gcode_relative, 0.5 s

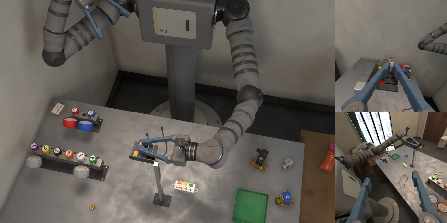R 269 -195 508, 43 74 -51, 86 -52 -3, 124. L 676 2 369, -2 -98 -18, -100 2 0, 8. Camera 1253 271 1617, -50 -15 -85, -21 98 -5

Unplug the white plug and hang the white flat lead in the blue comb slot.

T2 G91 G1 X0.2 Y2.2 Z1.0 A0.0 B0.0 C0.0 S26.2
